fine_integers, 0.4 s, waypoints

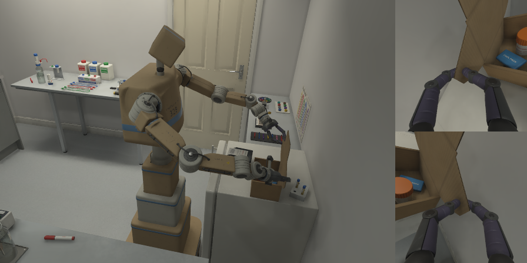R 672 -220 195, 68 54 -50, 74 -51 45, 4, tips 0 -10 146, 0 11 147. L 683 129 197, 65 -58 -49, -76 -46 -46, 3, tips 0 10 146, 0 -10 147. Base. Camera 444 -1260 991, -15 86 -49, 98 20 4
67186,-22031,19508,-21901,-15226,-15335,408,0,-956,14611,0,1112,14706,68338,12891,19674,21152,-15898,15345,305,0,984,14552,0,-981,14681,0,0,0

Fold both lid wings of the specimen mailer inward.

66805,-21947,19480,-22098,-14681,-15307,0,0,270,13964,0,-850,13705,67909,12753,19616,21407,-15316,15176,0,0,-109,13985,0,1009,13684,2,-3,-2
